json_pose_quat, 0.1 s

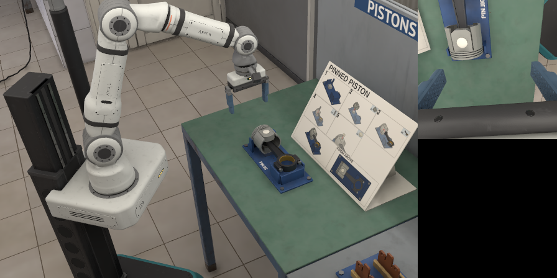R 449 270 223, 0 1 -100, -73 -68 -1, 110. Camera 867 -1011 1136, -32 72 -61, 94 33 -10
{"arm": {"position": [0.449, 0.270, 0.223], "rotation": [0.004, -0.917, 0.398, -0.001], "gripper": 0.110}}

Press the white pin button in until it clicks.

{"done": true}
